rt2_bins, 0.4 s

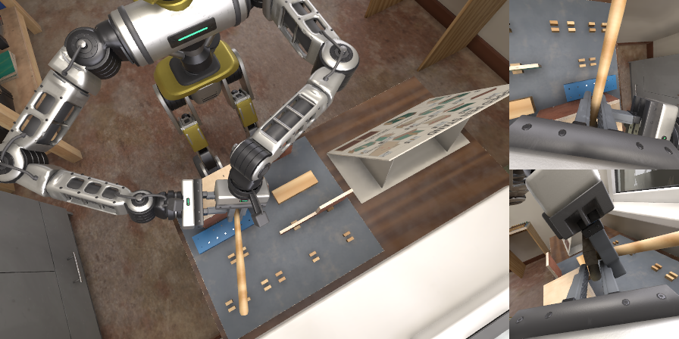R 464 -101 174, 36 89 -29, 93 -38 -1, 22. L 497 -111 173, 17 -38 -91, -36 -88 30, 12. Base. Camera 638 -88 806, -33 11 -94, 47 88 -6

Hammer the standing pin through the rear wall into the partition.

0 122 111 132 127 128 128 204 126 128 128 129 127 128 255 128 128 128
